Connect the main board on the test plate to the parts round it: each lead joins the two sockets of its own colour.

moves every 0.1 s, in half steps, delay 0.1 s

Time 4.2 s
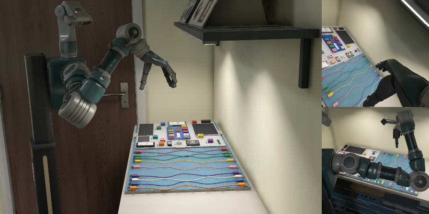C513 R492558615500600501593499537096t515488623i521606624m504606625r487607622l472604602e426569569

R499500501
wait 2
Re489496499
R497500503e483492499
Re479490500
Re479490500
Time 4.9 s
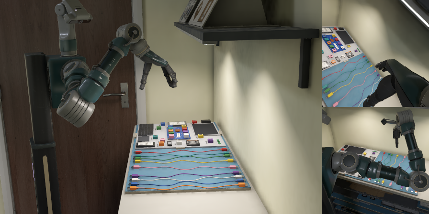C513 R492559615500600501593499537096t515488623i521606624m504606625r487607622l472604602e425568569

Re473486500
Re472482501
Re469480501
Re469478501
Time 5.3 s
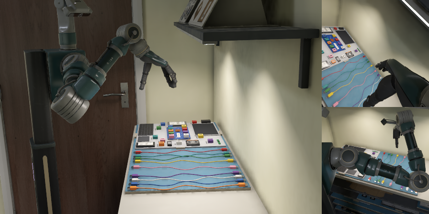C513 R492558615500600501593499537096t515488623i521606624m504606625r487607622l472604602e420565569

Re470478503
Re469476504
Re469474504
R497502503e469472504
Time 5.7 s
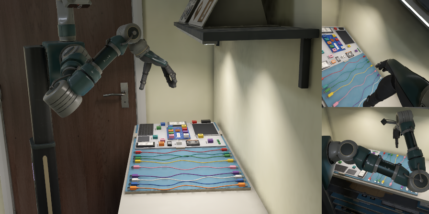C513 R492558615500600501593499537096t515488623i521606624m504606625r487607622l472604602e415560570

Re471474504
Re474476504
Re477476504
Re478476506
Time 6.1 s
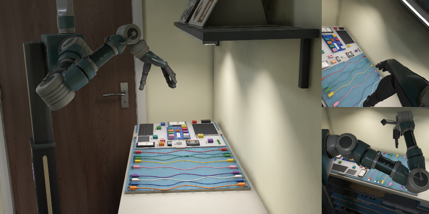C513 R492559615500600501593499537096t515488623i521606624m504606625r487607622l472604602e409554570

Re480476505
Re483478505
R499498501e487484504
Re491488502
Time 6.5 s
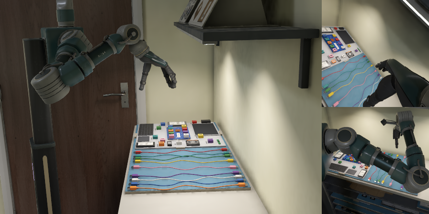C513 R492559615500600501593499537096t515488623i521606624m504606625r487607622l472604602e405549571

hold
R498498504e497498503
hold
hold
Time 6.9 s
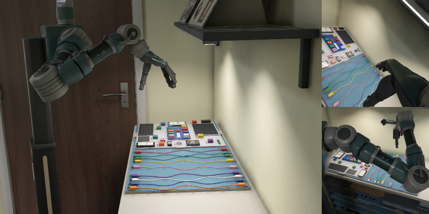C513 R492558615500600501593499537096t515488623i521606624m504606625r487607622l472604602e404547571

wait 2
Rm500499500
Ri498500500m500488501r500494501l500499500
Ri496500500m500457488r500467498l502482507
Ri495500500m502442464r502438474l505451500
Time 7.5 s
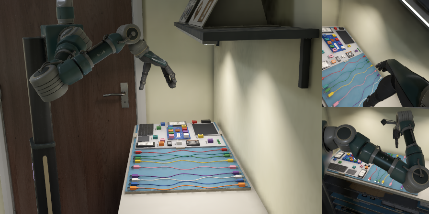C513 R492558615501600501593499537096t515488623i520606624m504599626r487603622l472603603e404547572

Rm502456455r502444453l507437474
Ri498500500m502480465r503469452l505456455
Rl503484459
Rm500498493l500500480
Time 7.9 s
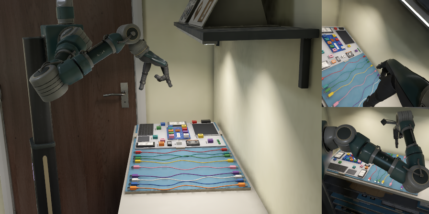C513 R492558615501600501593499537072t515488623i516604624m506545580r490540575l478538572e404547572

Rm500499495l501500496
Rr501500498l501500498
R500502503
R500504506501500501500r500500498
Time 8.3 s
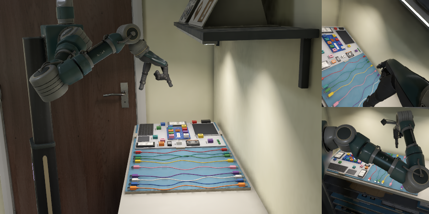C513 R492558615501600501593499537072t515488623i516605624m506543574r490540569l479539561e404547572

R498508510504502504500r500500498l500500499
R499512514508504506500e505512503
R499516517511504509500e510516505
R499518523512504511500r500501499e510518505
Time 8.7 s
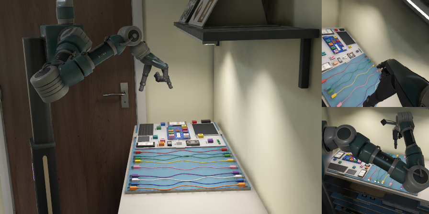C513 R492561617497600505594501535072t515488623i516605624m506543574r490539567l479539560e404548572

R499522525515504511500e510520508
R498526531516506512500e511524509
R498528534516508515500e514524509
R497530538519508518500e518522511
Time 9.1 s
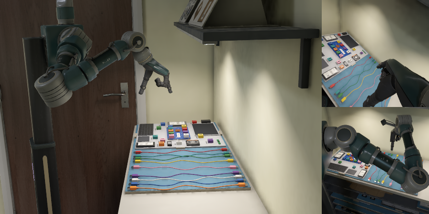C513 R491565622489598516595505532072t515488623i516605624m506543574r490540567l479539560e407552573

R496532544520506520500e519526512
R496532549522506521500e520530514
R494532554521506524500e525530515
R494532559521506527500e526532517
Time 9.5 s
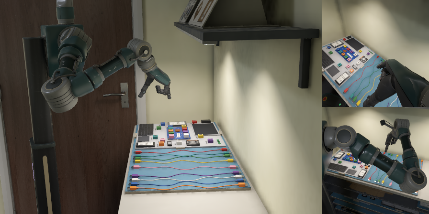C513 R490572632476592531594515529072t515488623i516605624m506543574r490540567l479539560e411557575

R492532563520506528500e530532519
R491532567520506531500e531532520
R489530572518506532500e534530520
R487528576517504533500e537530523
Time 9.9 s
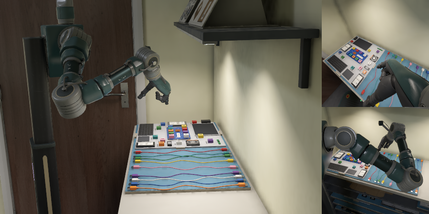C513 R488578645458579545591531529072t515488623i516605624m506543574r490540567l479539560e417563579

R483526577515504535500e538528525
R482524578514502536500e541526525
R477522579509500537500e545524527
R476520581505500539500e548522530
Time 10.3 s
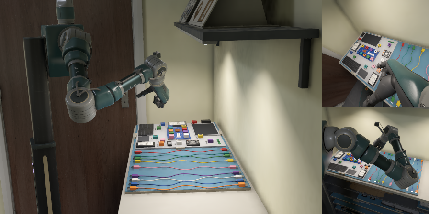C513 R484583661441560554580551531072t515488623i516605624m506543574r490540567l479539560e426569584

R473520581502500538500e549518531
R469518579497498538500
R466518573494496538500
R464518570490496536500e552506531
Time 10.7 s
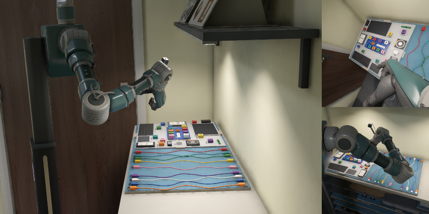C513 R478587678426541553563571532072t515488623i516605624m506543574r490540567l479539560e437573590

R461518564484496536500e552498528
R459518559480496534500e555494528
R459520553477496531500e554492530
R459520545472496528500e555488528
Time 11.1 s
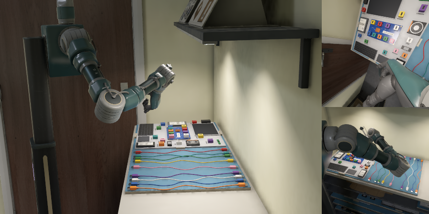C513 R470590691415526546540588524072t515488623i516605624m506543574r490540567l479539560e449574597

R461522538467496527500e556482530
R462524529463496522500e554478530
R464526519461498519500e552474528
R468528510458498516500e551472527
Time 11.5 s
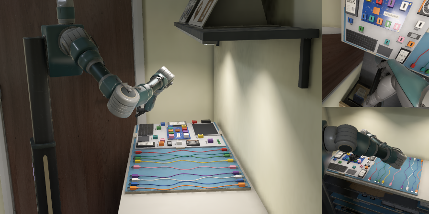C513 R463595697410520539522597502072t515488623i516605624m506543574r490540567l479539560e460571604

R473528503455500513500e548470527
R478528496454500509500e547466525
R481530488453502505500e544462522
R487530479452504503500e540460521
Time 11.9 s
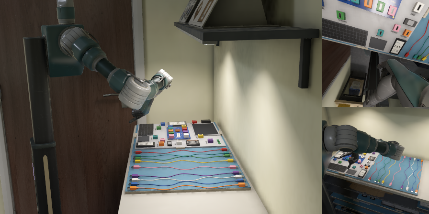C513 R458601697408523532513595471072t515488623i516605624m506543574r490540567l479539560e471564610

R492528473452504500500e537460520
R498526467452504497500e536458519
R503524462452506495500e532458517
R507522456454508493500e529458517
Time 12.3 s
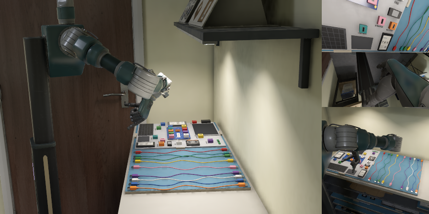C513 R457608691409532526511579440072t515488623i516605624m506543574r490540567l479539560e479556614

R510520454454508490500e526458514
R514516453455508489500e525456513
R518512451458508489500e521460511
R520510450460508488500e518462511
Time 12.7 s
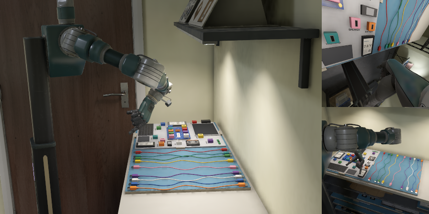C513 R460612681413545519510555417072t515488623i516605624m506543574r490540567l479539560e484547617

R518506451462508488500e515462508
R520502453467508487500e514464509
R519500456468508486500e511468506
R519498459470508487500e510468505
